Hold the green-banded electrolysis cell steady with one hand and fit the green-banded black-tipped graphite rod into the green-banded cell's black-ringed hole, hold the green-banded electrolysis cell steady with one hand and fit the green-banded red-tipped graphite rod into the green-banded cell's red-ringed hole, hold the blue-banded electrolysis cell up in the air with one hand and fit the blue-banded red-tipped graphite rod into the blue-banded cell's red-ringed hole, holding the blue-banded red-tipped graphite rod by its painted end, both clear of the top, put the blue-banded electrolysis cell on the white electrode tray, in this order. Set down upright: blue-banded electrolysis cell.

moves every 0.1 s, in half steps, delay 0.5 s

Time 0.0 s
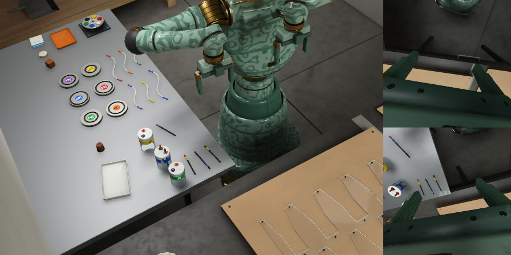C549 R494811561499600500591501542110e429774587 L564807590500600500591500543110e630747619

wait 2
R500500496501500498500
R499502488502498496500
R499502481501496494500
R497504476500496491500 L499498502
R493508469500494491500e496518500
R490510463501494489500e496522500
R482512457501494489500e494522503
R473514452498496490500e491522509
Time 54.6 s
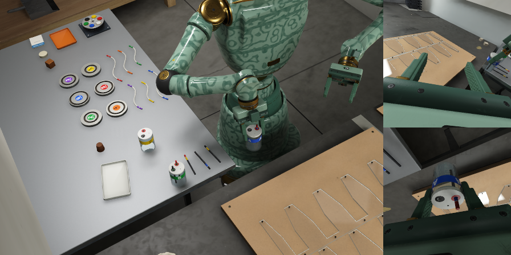C549 R522844529509596473595500532056e451806569 L600822547461521410408499540076e671796647

R406500494500532500500
R406500494500532500500
R406502494502532501500
R408502495502530501500
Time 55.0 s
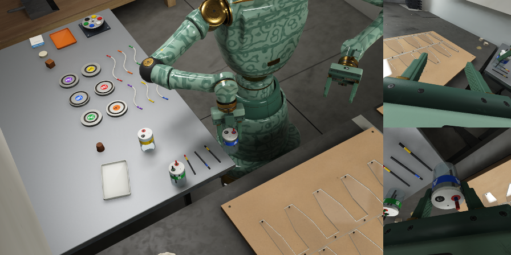C549 R501845528503596471600500508056e436798578 L600822547461521410408499540076e671796647

R407502492499530502500
R405502491499532502500
R407502492500532500500
R407502492500530500500
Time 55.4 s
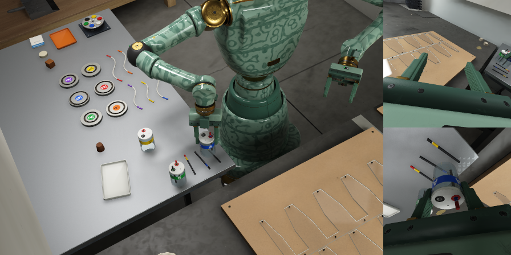C549 R477846526495596472598499481056e426786590 L600822547461521410408499540076e671796647

R408502490500530500500
R408502486499530502500
R407502483499532502500
R411502480500532500500
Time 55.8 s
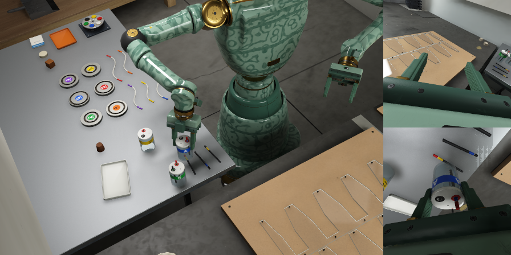C549 R457847524488596474591500458056e423778597 L600822547461521410408499540076e671796647

R412502479500530500500
R411502476499530502500
R412502474499530502500
R413502472499530502500
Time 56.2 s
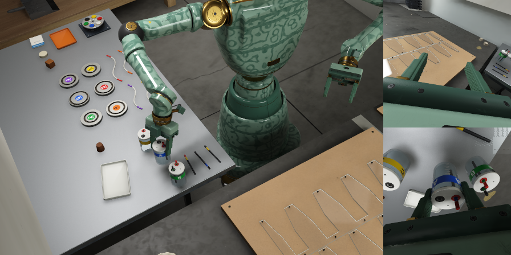C549 R438848522483596477580500440056e422775599 L600822547461521410408499540076e671796647

R417502473499528502500
R429502476499524502500
R446502483499518502500
R473502491499510502500
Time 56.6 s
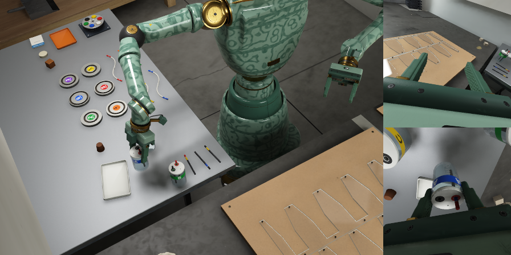C549 R418849517478596482563500423056e423778597 L600822547461521410408500540076e671796647

R493500496
hold
hold
R502514501
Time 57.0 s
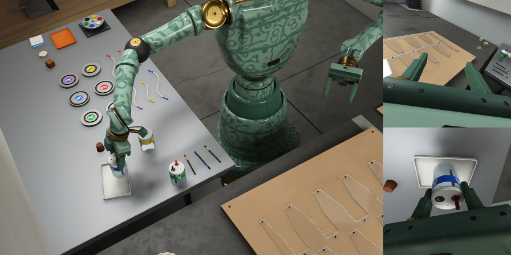C549 R400849511475596487545500411056e427788589 L599822547461521410408500540076e671796647

R503530504501502498500
R503530504
R502524501498500499500
R502518501
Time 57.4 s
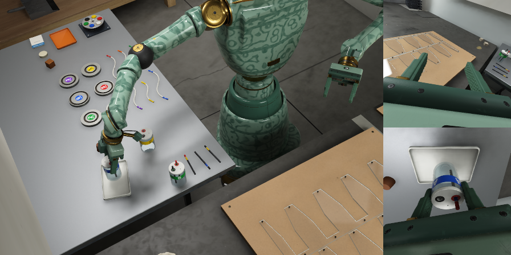C549 R396850510474596488541500409056e429791586 L600822547461521410408500540076e671796647

R502514501500500500521
hold
hold
hold
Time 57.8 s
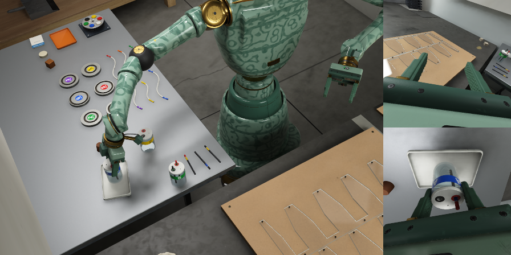C549 R396855510474596489541500409056e429793586 L599822547461521410408499540076e671796647

R501496503
R504478505
R509456505
R514440507
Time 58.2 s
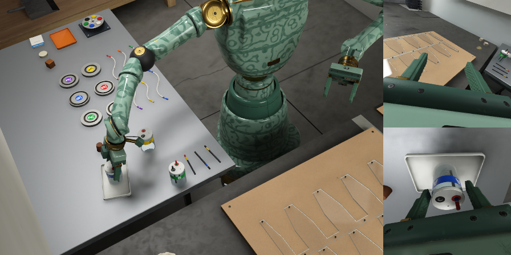C549 R397858510474596488541500409077e430794586 L600822547461521410408499540076e671796647

R517430511
R524426524
R533424540
R539426550e477440553
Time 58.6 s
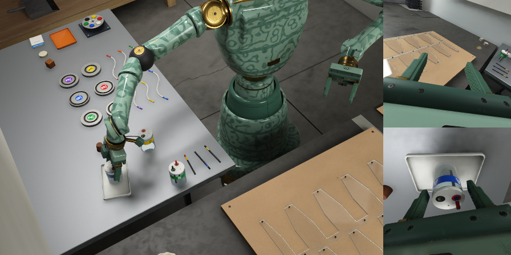C549 R397856511474596488541500409077e429792586 L600822547461521410408499540076e671796647

R542430554e481446553
R539434554e486450553
R536436553
R531448544
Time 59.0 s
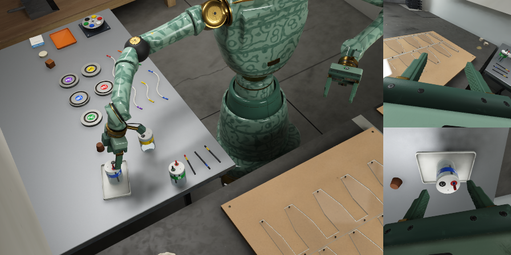C549 R401842513474596488541499409077e425784592 L600822547461521410408499540076e671796647

R524462531
R512482515
R504494505
hold
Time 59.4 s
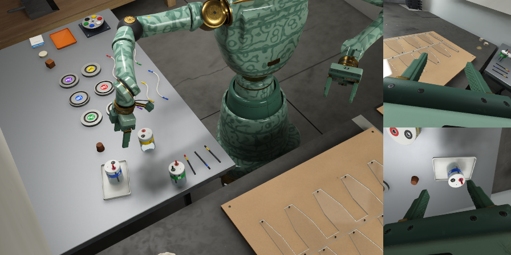C549 R410826524474596487541499409077e421771604 L600822547461521410408500540076e671796647

R499500502500498500500
hold
hold
R500498500
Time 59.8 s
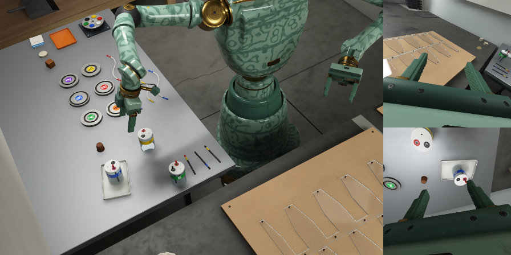C549 R415818531474596488540499408077e420765610 L600822547461521410408499540076e671796647

hold
hold
hold
hold
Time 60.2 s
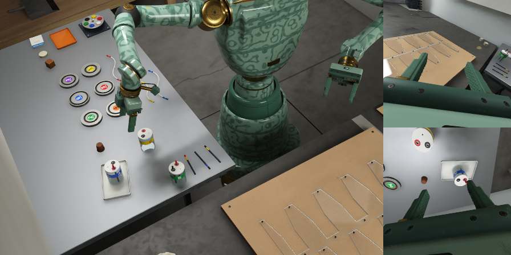C549 R415818531474596488541499409077e420765610 L600822547461521410408499540076e671796647

hold
hold
hold
hold
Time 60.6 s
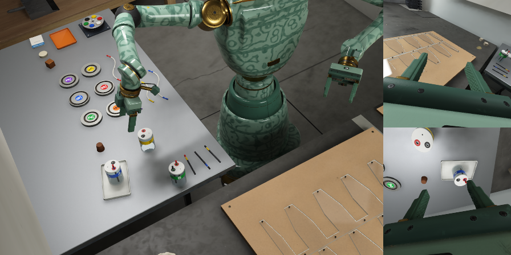C549 R415818531474596488541499409077e420765610 L600822547461521410408500540076e671796647

hold
hold
hold
hold
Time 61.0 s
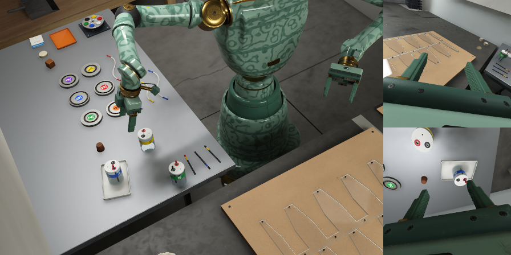C549 R415818531474596488541499409077e420765610 L600822547461521410408500540076e671796647

done
